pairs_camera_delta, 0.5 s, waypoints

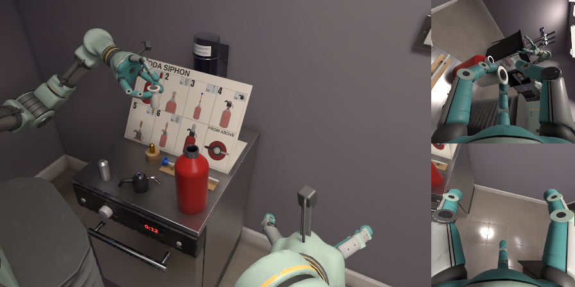R 149 168 475, 38 12 92, 76 52 -39, 142, tips 0 -82 147, 71 41 147, -71 41 147. L -165 -147 823, 74 58 -33, 22 -68 -70, 34, tips 0 33 147, 19 -10 147, -18 -10 147. Base. Camera 725, 6 -78 -62

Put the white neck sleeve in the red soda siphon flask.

R: position x=+0 y=+0 z=+0 rotation rx=+0.1 ry=+0.0 rz=+0.0 index index_x=+0 index_y=+0 index_z=+0 | L: position x=+105 y=+104 z=-65 rotation rx=-2.0 ry=+9.6 rz=+5.8 grip=-15 thumb thumb_x=+0 thumb_y=+0 thumb_z=+0 index index_x=-6 index_y=+1 index_z=-2 middle middle_x=+6 middle_y=+1 middle_z=-2 | base forward=+0 left=+0 turn_left=+0.0
